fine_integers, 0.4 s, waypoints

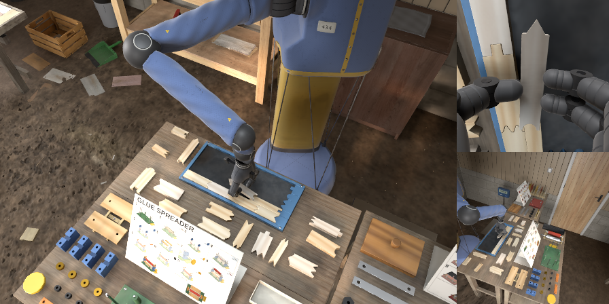R 595 -353 53, 0 0 -100, -81 59 0, 20, tips 0 -22 158, 15 20 160, -15 20 160. Base. Camera 1330 -368 1326, -58 -3 -81, -4 100 -1
59501,-35336,5304,14237,-27977,-58,1978,0,-2242,15842,1517,1989,15987,-1517,1983,16013,0,0,0

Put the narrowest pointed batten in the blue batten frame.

58790,-37823,4990,16204,-26923,-36,509,0,-1716,15551,1517,1513,15781,-1517,1465,15783,-4,-8,-3
